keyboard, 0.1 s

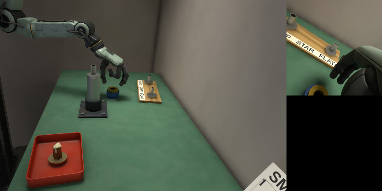R -106 377 978, 2 100 0, 100 -2 -7, 63, tips 19 15 149, 31 98 150, 8 97 150, -14 48 80. Camera 1245, 4 41 91, 99 -10 0

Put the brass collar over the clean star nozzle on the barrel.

> f5 w3
